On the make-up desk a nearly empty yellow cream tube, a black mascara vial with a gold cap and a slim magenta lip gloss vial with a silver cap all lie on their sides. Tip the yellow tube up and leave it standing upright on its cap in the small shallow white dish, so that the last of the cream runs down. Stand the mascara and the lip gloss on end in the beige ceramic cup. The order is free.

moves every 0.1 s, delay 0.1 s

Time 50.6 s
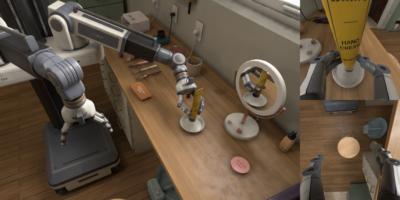C544 R446638353500600500591500541126t500425646i512574647m488574647e427580369 L544668403526544414404500471028t500522645i512479646m488476646e505633462

L499505500496500499500
L499501500
hold
hold
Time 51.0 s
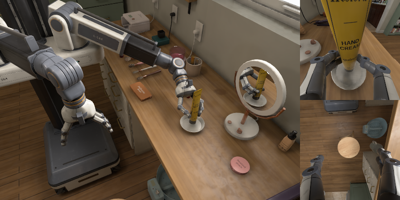C544 R446638353500600500591500541126t500425646i512574647m488574647e427580369 L544670403527541413404499470028t500522645i512479646m488476646e505636463

L499498501500500499500
hold
hold
L498502498505500499500
L498507496509499499500i500501500m500510497
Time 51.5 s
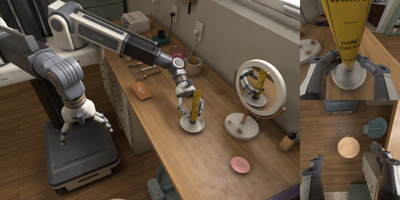C544 R446638353500600500591500541126t500425646i512574647m488574647e427580369 L544670403527540413404500470028t500522645i512479646m488476646e504636463

L498508496507499499500
L499507499503500499500
L499504501
hold
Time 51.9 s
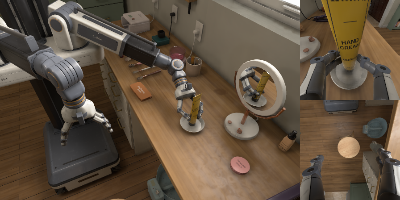C544 R446638353500600500591500541126t500425646i512574647m488574647e427580369 L544674402528547416405504470028t500522645i512479646m488476646e504636460

hold
L499498500
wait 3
L499498500
hold
hold
L499499500
L499501500
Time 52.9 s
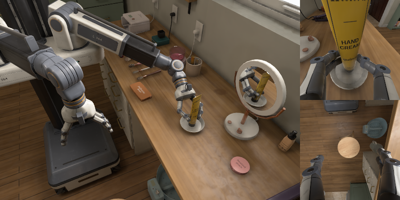C544 R446638353500600500591500541126t500425646i512574647m488574647e427580369 L544674402528547416405504470028t500522645i512479646m488476646e504636460

L499502500
L499502501
L499498500
hold
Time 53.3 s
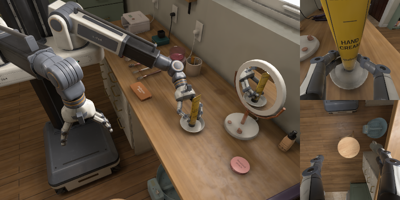C544 R446638353500600500591500541126t500425646i512574647m488574647e427580369 L544675402528547416405504470028t500522645i512479646m488476646e504637460

hold
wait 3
L500498501t500496499m500507498
Lt500499500i500501500m500502500
Lt500501500i500499500m500499500
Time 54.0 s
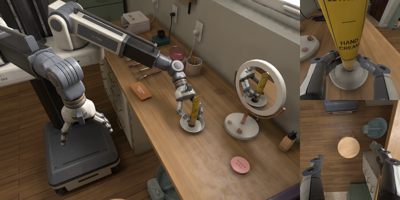C544 R446638353500600500591500541126t500425646i512574647m488574647e427580369 L544675402528547416405504470028t500522645i512479646m488476646e504637460

Lt500502500i500497500m500498500
Lt500503500i500496500m500496500
Lt500505500i500494500m500495500
Lt500511500i500489500m500490500
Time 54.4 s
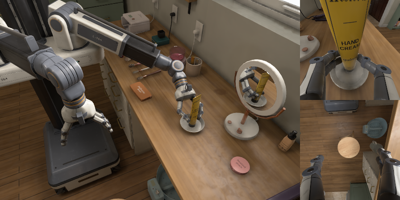C544 R446638353500600500591500541126t500425646i512574647m488574647e427580369 L544675402528547416405504470034t500525645i512476646m488473646e504637460

Lm500493500
Li500493500
hold
L498498501
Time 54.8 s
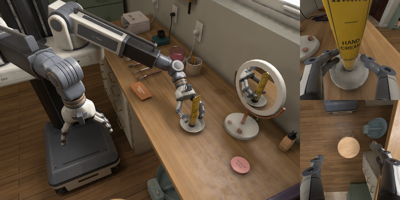C544 R446638353500600500591500541126t500425646i512574647m488574647e427580369 L544675402528547416405504470051t500535645i512467646m488466646e504637460

L497494505
L496490510
L493484518
L491479523
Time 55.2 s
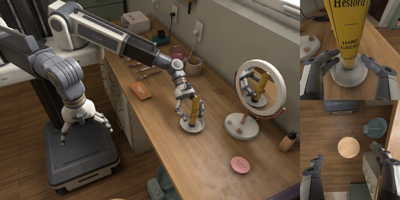C544 R446638353500600500591500541126t500425646i512574647m488574647e427580369 L543673404528547416405504470053t500536645i512466646m488466646e502634463

L490474526
L490471528
L490470528
L491470527
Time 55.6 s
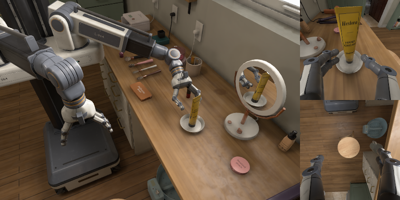C544 R446638353500600500591500541126t500425646i512574647m488574647e427580369 L540664414528547417405504470053t500536645i512466646m488466646e499627470

L491472525
L492474523
L493478518
L495483514
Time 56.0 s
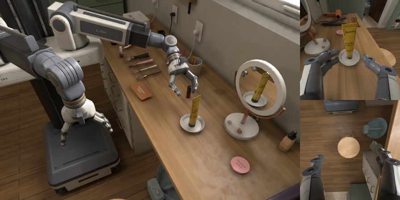C544 R446638353500600500591500541126t500425646i512574647m488574647e427580369 L537653424528547417405504470053t500536645i512466646m488466646e495618478

L497490508
hold
L499498501
hold
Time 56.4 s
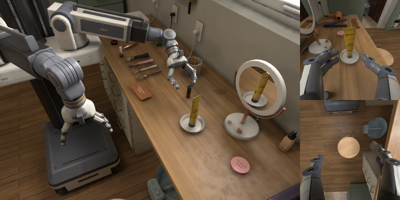C544 R446638353500600500591500541126t500425646i512574647m488574647e427580369 L536649428528547416405504470053t500536645i512466646m488466646e493615481

hold
hold
hold
hold
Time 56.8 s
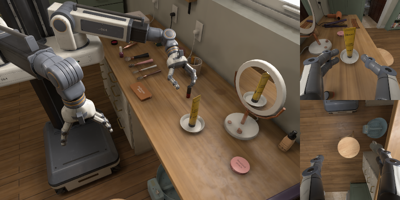C544 R446638353500600500591500541126t500425646i512574647m488574647e427580369 L536649428528547416405504470053t500536645i512466646m488466646e493615481

hold
hold
hold
hold
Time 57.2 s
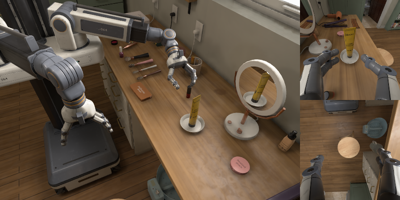C544 R446638353500600500591500541126t500425646i512574647m488574647e427580369 L536649428528547416405504470053t500536645i512466646m488466646e493615481

done
